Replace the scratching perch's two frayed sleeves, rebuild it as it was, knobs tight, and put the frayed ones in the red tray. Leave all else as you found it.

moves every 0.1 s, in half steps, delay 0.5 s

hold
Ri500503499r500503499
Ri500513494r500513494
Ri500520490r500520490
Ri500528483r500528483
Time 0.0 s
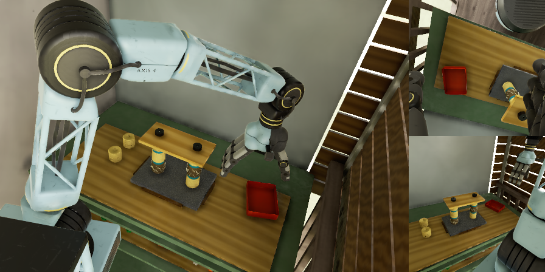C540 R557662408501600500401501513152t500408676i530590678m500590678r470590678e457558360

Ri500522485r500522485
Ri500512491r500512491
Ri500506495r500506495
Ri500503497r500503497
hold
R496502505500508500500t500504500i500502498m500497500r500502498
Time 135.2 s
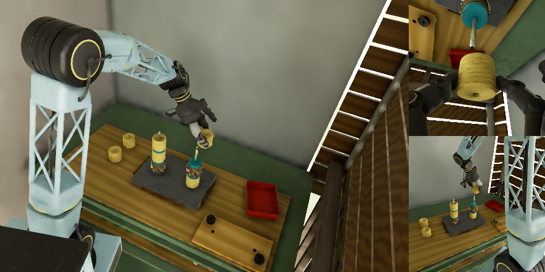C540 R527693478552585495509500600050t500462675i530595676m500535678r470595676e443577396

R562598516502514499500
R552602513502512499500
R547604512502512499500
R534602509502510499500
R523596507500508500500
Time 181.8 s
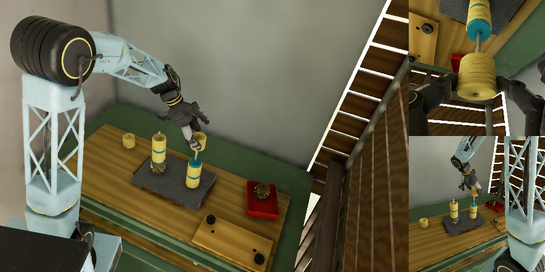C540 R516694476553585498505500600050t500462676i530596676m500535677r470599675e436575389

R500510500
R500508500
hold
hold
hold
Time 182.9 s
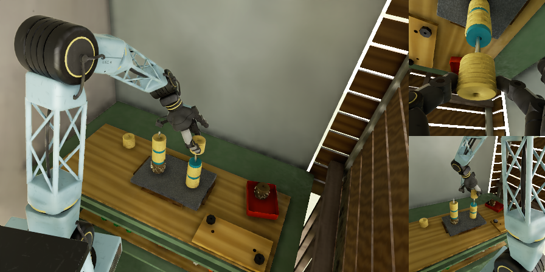C540 R516698476553585498505500600050t500462676i530596676m500535677r470599675e436575392

R499534498
R500522500t500511497i500499500m500483496
R500512500t500504499m500494499
R500506500t500499500i500501500m500501500
Ri500501500
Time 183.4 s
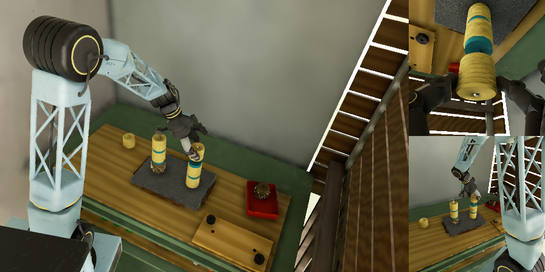C540 R516710476553585497505500600050t500462676i530596676m500535677r470599675e438578399

R500502500t500499500
Rt500499500m500501500e507500500
R500502500t500497500m500502500
R500498500t500493500i500509495m500507500r500508495
R497494500t500490500i500517490m500510500r500515491
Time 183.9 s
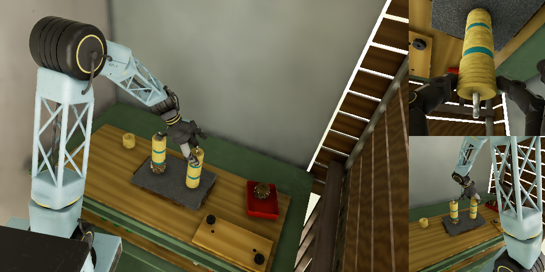C540 R516714476553585498505500600053t500461676i530596676m500537678r470599675e438579401

R488482504t500493500i500517490m500508500r500516490
R475472507500498500500t500499500i500516489m500501500r500514490
R452460516500494500500t500499500i500513490m500500501
R434452525500490500500i500510492r500505496
R419446532499486498500r500505496
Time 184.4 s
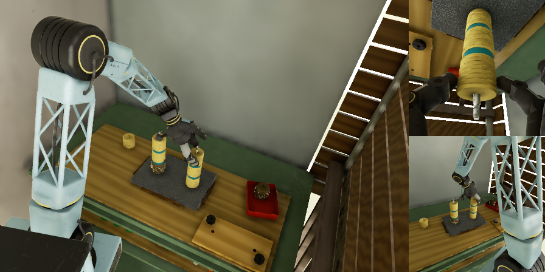C540 R516714476553585498505500600061t500457676i530600674m500541678r470603673e439578401

R409448539500484500500r500505496
R404452543500484500500i500502499r500505495
R404460543500484500500r500504496
R415474540498486501500r500504496
R428486534498490501500r500503497
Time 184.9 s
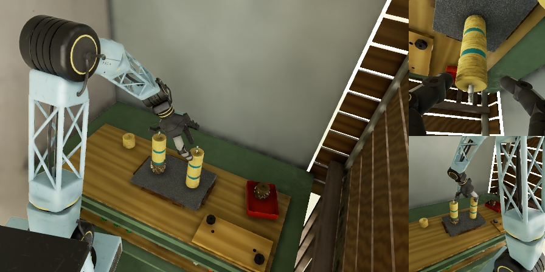C540 R506705479553585501499500600071t500452676i530622659m500546678r470618663e434575393

R453502523500494500500
R472514513
R491512504r500503497
R498506501r500503497
Rr500503497
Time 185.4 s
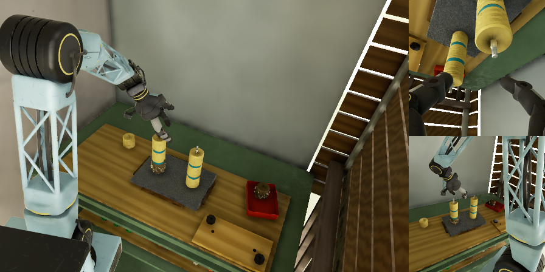C540 R482695490553585507486500599071t500452676i530624658m500546678r470621661e430574389

Rr500503497
R500502500r500503497
R500510500
R500524500r500505496
R501544502
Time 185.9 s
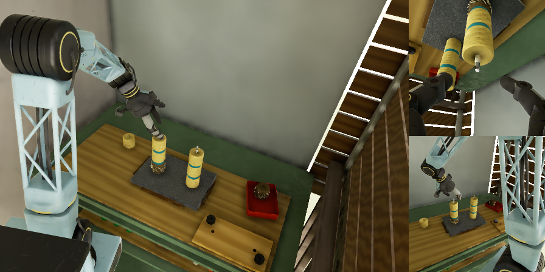C540 R477697492553585508484500599071t500452676i530624658m500546678r470618663e429575391

R501558502
R501566502r500505496
R500570500r500504496
R500572500
R500570500r500504496
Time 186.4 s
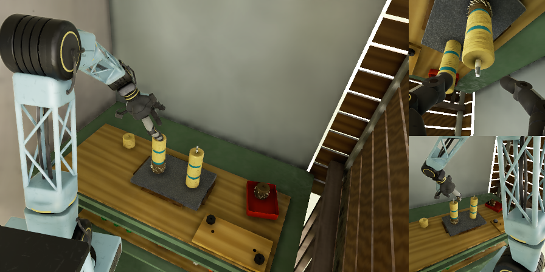C540 R477702493553585508484500599071t500452676i530624658m500546678r470619662e429575393

R500568500
R500564500
R500552500
R500536497
R499518498
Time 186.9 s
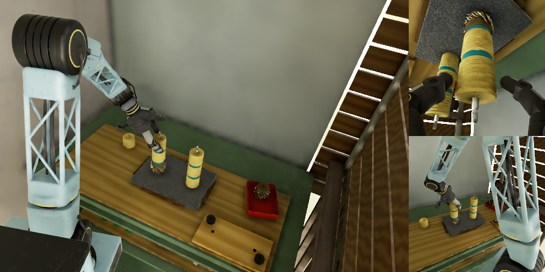C540 R477719493553585508484500599071t500452676i530624658m500546678r470621661e428580405

hold
hold
Rt500502500m500498499r500503497
Rt500505500m500495499
Rt500509500m500491500
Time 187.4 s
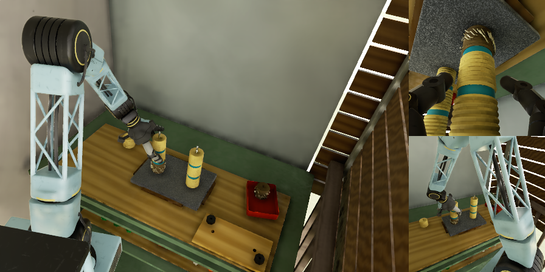C540 R477731493553585508484500599071t500452676i530623658m500546678r470621660e427583414

Rt500511500m500489500r500504496
Rt500512500m500488500
Rt500508500m500498500
Rt500505499i500499500m500490498r500503497
Rt500510497i500496503m500479494r500499500
R500498500t500515495i500493506m500471491r500496503
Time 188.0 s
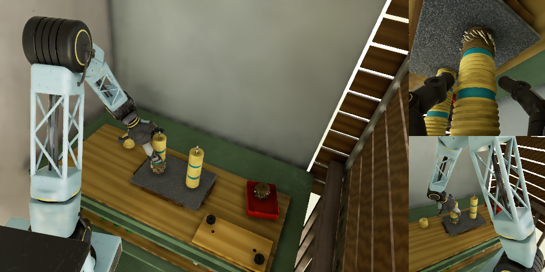C540 R477731493552585509484500599060t500457676i530623658m500540678r470620661e427583414

R500488500i500493505r500494504
R500472500t500518496i500494504m500472492r500495503
R500450500t500518496i500495504r500498502
R500428500i500492505r500501500
R500410500
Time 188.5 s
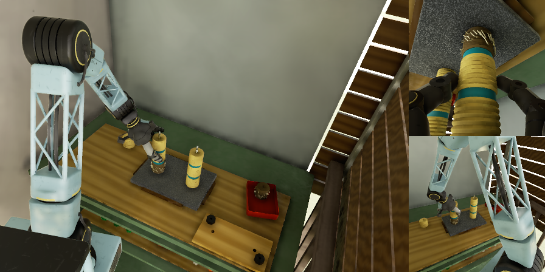C540 R477731493552585509484500599052t500461676i530617663m500537678r470617664e428583414

R500400500
R500398500i500496502r500499500
R500400500i500495502
R500408500
R499420498i500495502
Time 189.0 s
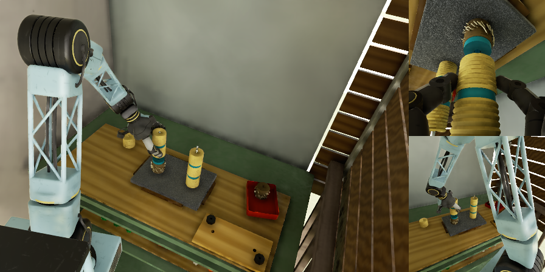C540 R477720493552585509484500599051t500462675i530607670m500536678r470609670e428579404

R495444494i500494502
R488468484
R474496469
R462516456500502500500
R452540443500504500500
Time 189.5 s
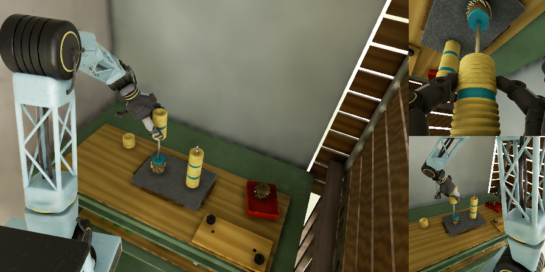C540 R477695493552585509484500599051t500462675i530600674m500536678r470602674e429574388

R447558437500506500500
R446572436498508501500
R450578437498508501500
R452584443498506501500
R453586445498506501500
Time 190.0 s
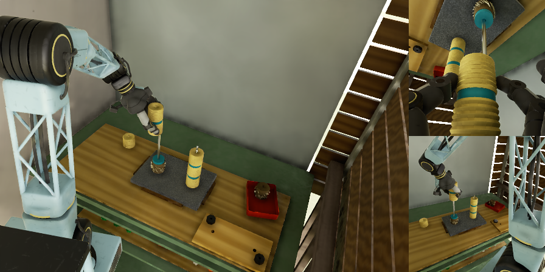C540 R471692486553585508485499599051t500462675i530594676m500536678r470601674e428572381

R457590447498506501500
R461592452500506500500
R466596458500506500500
R471600465498506501500
R478598474498506501500
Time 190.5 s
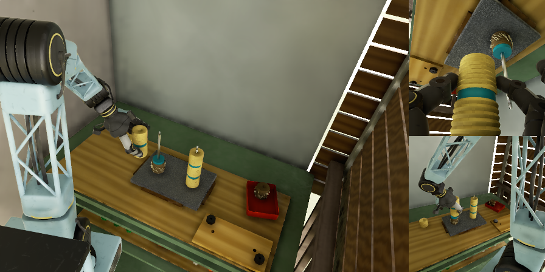C540 R458711470553585505490500600051t500462675i530594676m500536678r470601674e425573383

R485590484
R492572489
R498556494
R499538498
R500526500
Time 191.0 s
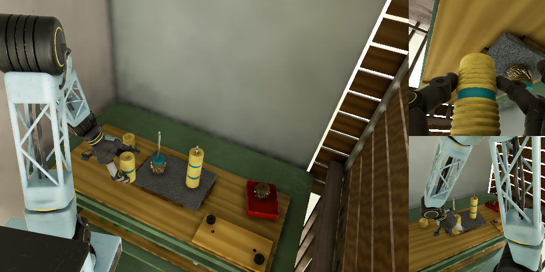C540 R449736459553584502496500600051t500462675i530594676m500536678r470601674e420579402

R500512500
hold
hold
hold
hold
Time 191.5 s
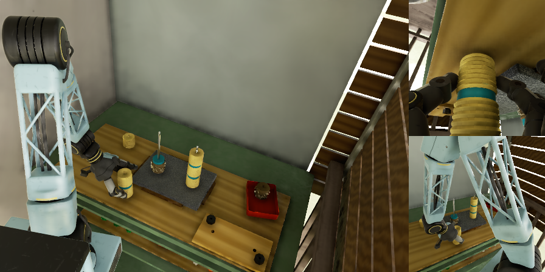C540 R447752458553585501497500600051t500462675i530594676m500536678r470601674e415585416

R500500500t500509498m500485497r500503498
Rt500499500m500499500r500501500
R500502500m500501500
R500502500
R500502500t500499500
Ri500502499m500500499
R500498500t500495500i500507497m500504500r500505497
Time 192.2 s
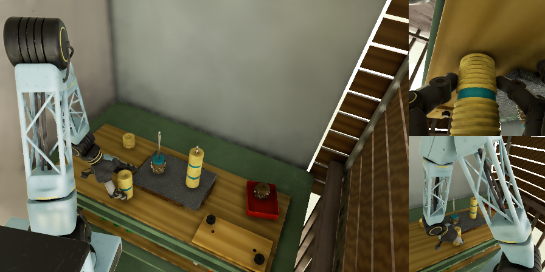C540 R448753457553585502497500600052t500462675i530594676m500537678r470601675e415586417

R500492500t500491500i500515492m500509500r500513491
R500478500t500491500i500522488r500515489
R500462500t500499500i500517489m500501500r500510493
R500438500i500513490r500511491
R500418500i500509493r500508493
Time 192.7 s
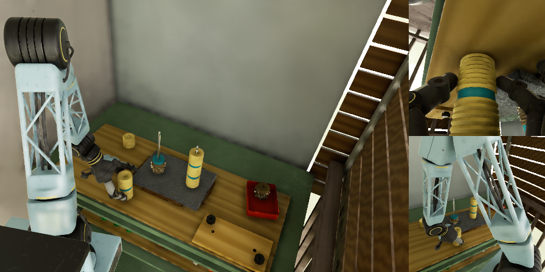C540 R448753458553585502497500600056t500459676i530595675m500539678r470602674e415586417

R505404504
R511402512500498500500i500504497r500505496
R522414529500496500500
R533430540500494500500
R549452558499494498500r500504496
